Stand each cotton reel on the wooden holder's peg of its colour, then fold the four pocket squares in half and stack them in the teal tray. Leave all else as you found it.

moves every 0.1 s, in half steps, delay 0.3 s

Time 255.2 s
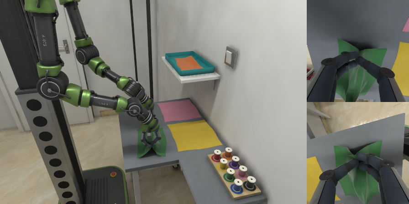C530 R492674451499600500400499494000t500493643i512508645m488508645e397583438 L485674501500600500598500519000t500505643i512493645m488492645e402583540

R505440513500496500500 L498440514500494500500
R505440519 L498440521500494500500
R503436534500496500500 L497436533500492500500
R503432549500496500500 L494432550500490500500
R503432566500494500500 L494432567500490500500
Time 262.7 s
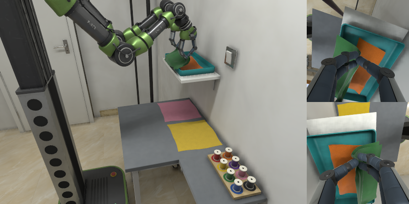C530 R543583524500600499402500479000t500493642i512508645m488508645e461563475 L534582574500600500591500542000t500505643i512493645m488492645e443567556

R524520504 L533518505
R523518503 L531518504500502500500
R523520503 L528518505
R523520503 L528518505
R523520503 L528516505
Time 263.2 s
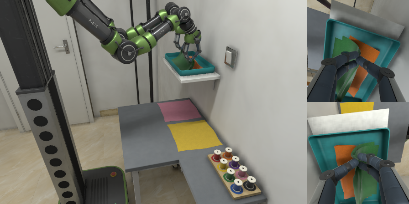C530 R550589525500600499402500479000t500493642i512508645m488508645e464560476 L542587576500600500591500541000t500505643i512493645m488492645e446564557

R522518505 L528518505501502498500
R520520504 L526520505
R518520503 L522520505
R517518501 L516524503
R515516500 L510524502
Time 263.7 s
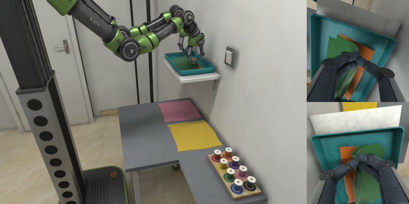C530 R555593526500600499402500479000t500493642i512508645m488508645e467558476 L548591577500600500592500540000t500505643i512493645m488492645e450561557

R513514501 L506522500
R511514500 L504520500
R508510501 L503514499
R504506500 L501510498
R503502499
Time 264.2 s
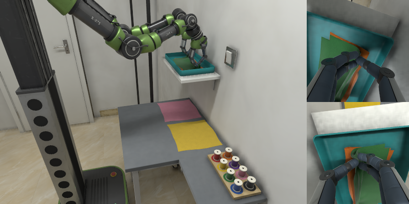C530 R558597527500600499402500479000t500493642i512508645m488508645e469556477 L552595578500600500592500540000t500505643i512493645m488492645e452559558

L498502499
hold
hold
hold
hold
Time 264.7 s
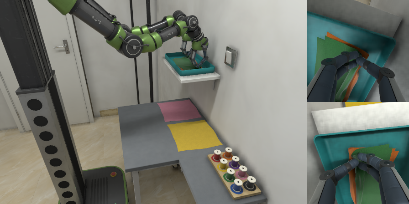C530 R560598527500600500402500479000t500493642i512508645m488508645e470555477 L552598578500600500592500540000t500505643i512493645m488492645e452559558

R498502499 L498500499
R498504499t500503499i500497498m500498499 L498502499t500497499i500503499m500503499
R503504499t500496501i500503500m500504501 L501504498t500506501i500496501m500497501
R504502500t500491503i500507501m500507502 L503502499t500509502i500494501m500494501
R509496499t500486503i500512502m500512502 L503496499t500516503i500487502m500488502
R509490499i500510501m500513502 L504490500m500489501
R508482501m500512501 L503480499t500508501
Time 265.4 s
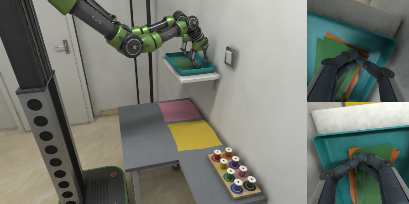C530 R560599527500600500402500479000t500493642i512508645m488508645e470555477 L553598578500600500592500540000t500505643i512493645m488492645e452559558

R504478500m500509501 L503476499i500497500m500497500
R503480499m500505500 L501478498
R501486498m500499500 L498486499
Rm500496500
R498496499
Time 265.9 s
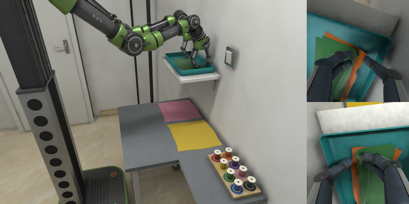C530 R562597528500600499402500479025t500479646i512520646m488523647e472553478 L554597578500600500592499540023t500521646i512480647m488480647e453558558

hold
hold
hold
R496492498 L496492498
R494484498 L494484498
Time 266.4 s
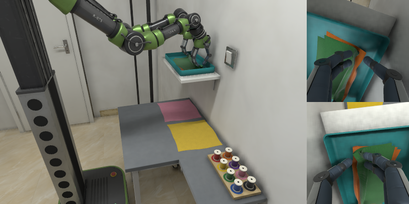C530 R563596528500600500402500479024t500479646i512520646m488521647e472552478 L554595578500600500592500540024t500521646i512480647m488480647e453557558

R494472498 L493472497
R493462497 L491464496500498500500
R491456496 L487458495
R489454495t500496500i500504500m500504500 L483456495t500504500i500496500m500496500
R481456494t500494500i500506500m500506500 L474456494500498500500t500506500i500494500m500494500
R471458492 L466458492
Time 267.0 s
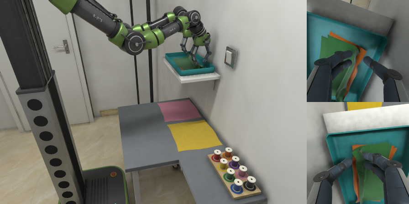C530 R562593528500600500402500479024t500479646i512520646m488520647e472552479 L553592578500600500592499540024t500521646i512480647m488480647e453557558

R461462490 L454462490500498500500
R451464488 L445466486
R445468486 L439468485499498502500
R443472487 L437472484499498502500
R446474488 L443474487
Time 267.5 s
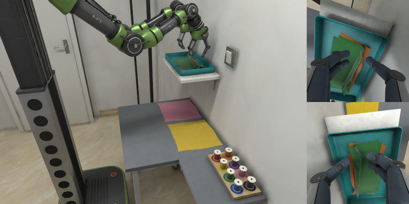C530 R558584527500600500402500479036t500473646i512526647m488526647e471553478 L548584577501600500591499541035t500527646i512475647m488475647e452559558

R451478488 L449478487500498500500
R463482491 L461482490
R473488493 L471488492
R484492496 L483492495
hold
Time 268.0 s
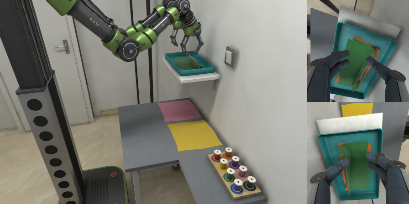C530 R548579525500600500402500479036t500473646i512526647m488526647e466559477 L537578575501600500591499542036t500527646i512474647m488474647e446564556

hold
hold
R496504498 L499502497
R496510500 L499508497
R495522502 L502522496
R494534504 L504534495
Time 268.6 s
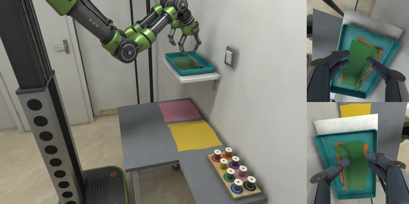C530 R546578524500600500402500479036t500473646i512526647m488526647e464560476 L534577574500600500591500542036t500527646i512474647m488474647e444566556

R495546507 L507546494500502500500
R495554507 L509554495
R495556507 L510558496
R495556507 L512556497500502500500
R498550506 L510550498
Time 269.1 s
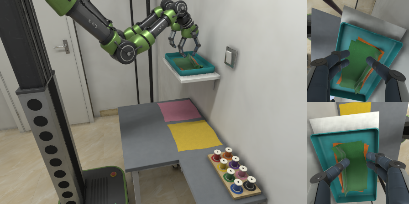C530 R545582525500600499402500479036t500473646i512526647m488526647e463561476 L535582574500600500591500542036t500527646i512474647m488474647e443566556

R501542503 L510542498500504500500
R504534502 L509536499
R504532500t500496500i500504500m500504500 L511530500t500504500i500496500m500496500
R508526501 L513524501
R514520502 L514518502
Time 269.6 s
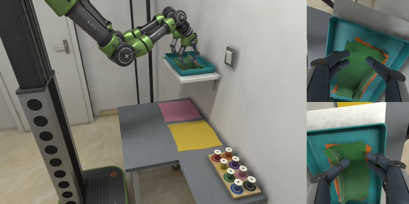C530 R545593527500600499402500479036t500473646i512526647m488526647e460563475 L538593573500600500591500541036t500527646i512474647m488474647e441568555

R521510502 L516510503
R523504503 L518504503
R524500504 L518500503
R524500504 L518500503
R524500504 L516500503
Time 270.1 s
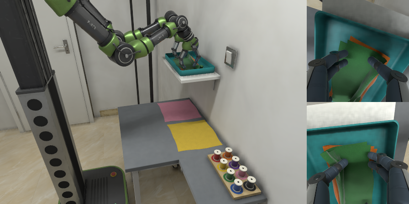C530 R547598527500600499402500479044t500469646i512530647m488530647e461563475 L541598574500600500592500540043t500531646i512471647m488471647e442567555

R524498504t500496500i500504500m500503500 L516500503t500504500i500496500m500496500
R523500503m500504500 L516500503
R523500503 L518500503i500496500m500496500
R520500504 L518500503
R520502504 L518502503
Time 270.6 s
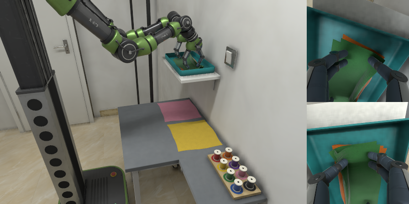C530 R552599528500600499402500479044t500469646i512530647m488530647e465559477 L544598575500600500592500540044t500531646i512470647m488470647e445565556

R520502504 L518500503
R521502502 L516502503
R517502501 L514500502
R513500501 L511500500
hold
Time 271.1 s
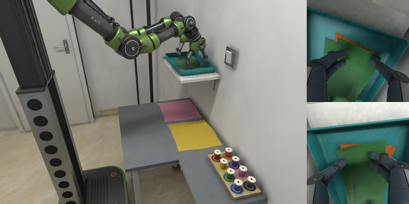C530 R557599529500600500402500479051t500465646i512534647m488534647e468556478 L549599576500600500592500540051t500534646i512466647m488466647e448562557

hold
hold
hold
R496490498 L496492498
R496484498 L496484498
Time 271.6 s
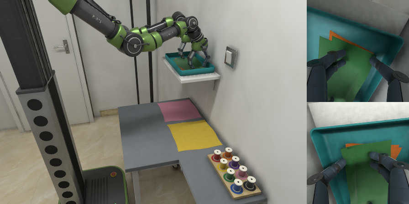C530 R560600530500600500402500479051t500465646i512534647m488534647e470554479 L551599576500600500592500540051t500535646i512466647m488466647e450560557

R496470498 L496472498
R496462498 L496460498
R493454497 L493456497
R487452495t500504500i500496500m500495500 L486452496t500495500i500504500m500504500
R476452490t500505500i500495500m500494500 L474452494i500505500m500505500
R465452485t500505500i500495500 L460452492t500495500i500505500m500505500
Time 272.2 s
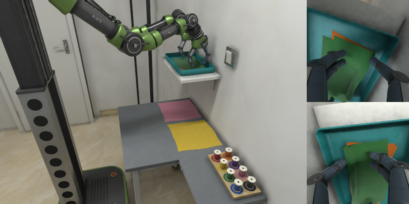C530 R560596530500600500402500479051t500465646i512534647m488534647e470553479 L551595576500600500592500540051t500535646i512466647m488466647e451560557

R453454482t500503499i500498500m500497499 L448454489500498500500t500497499
R448456480t500507498i500495499m500495498 L442456489t500493498i500505499m500505499
R446458479t500501500i500499500m500499500 L440456488500496500500t500499500i500501500m500501500
R446460479m500501500 L439460490t500501501
R449462481t500497501 L446462490t500503501
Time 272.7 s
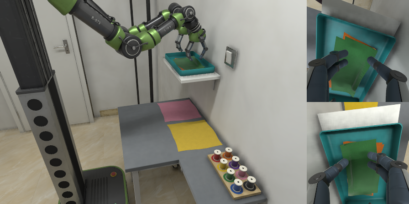C530 R556587528500600500402500479041t500470645i512529647m488528647e469556478 L546587575500600500592500540042t500529646i512471647m488471647e449562557

R456466481 L451468492499498502500
R465474485 L462474493
R476482490 L472482495500498500500
R485488494 L483488495
hold
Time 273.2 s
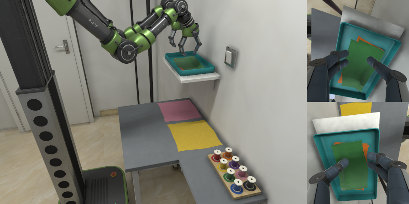C530 R546580525501600500402500479040t500471645i512528647m488528646e464561476 L535580573501600500591499542039t500529646i512472647m488472647e444566556

hold
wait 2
L502502501t500497499i500502499m500502499
L506506500t500494498i500505499m500505499
L516516504t500498500i500502500m500501500
L524524504500502500500t500496500i500503500m500503500
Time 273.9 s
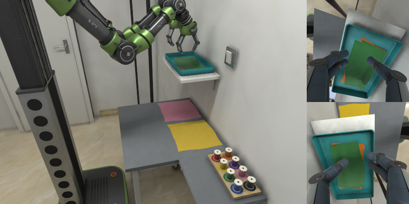C530 R543578524500600500402500479040t500471645i512528647m488528646e462562476 L532577573501600500590499543040t500529646i512472647m488472647e442567555

L534532508t500502501i500499501m500499501
L540538508500504500500
L544542510
L544544510500504500500i500499500
L540544508
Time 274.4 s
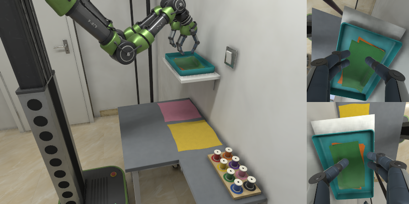C530 R543578524500600500402500479040t500471645i512528647m488528646e463561476 L536581574500600500591500542032t500525645i512475646m488475646e444566556

L534544506
L524538504501502498500
L514530502
L508524501
L504522502
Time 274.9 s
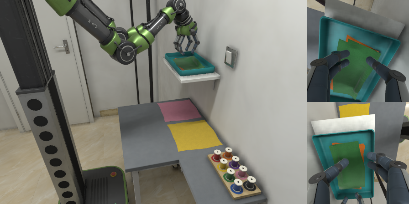C530 R543578524500600500402500479040t500471645i512528647m488528646e462562476 L544590576500600500592500540036t500527645i512474647m488474647e447563557

L502522501
L500522500
L501524498
L501522498
L499518497
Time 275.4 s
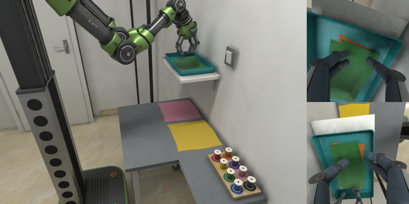C530 R543578524500600500402500479040t500471645i512528647m488528646e462562476 L547595576500600500592500539036t500527645i512474647m488474647e447563557

L494514498
L491510496
L486504496
L484500496
L483500495
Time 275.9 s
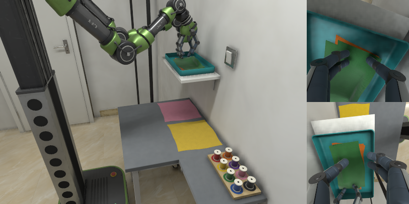C530 R543578524500600500402500479040t500471645i512528647m488528646e462562476 L547600576500600500592500540036t500527645i512474647m488474647e447563557

L483498495
L483498493
L483498495
L483498495
L484500496
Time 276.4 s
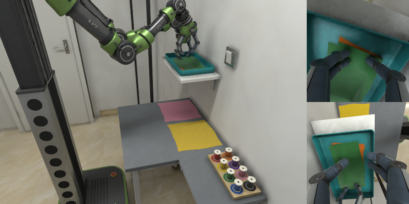C530 R543578524500600500402500479040t500471645i512528647m488528646e462562476 L545600576501600500592499540036t500527645i512474647m488474647e445565556

L487498495
hold
hold
hold
hold
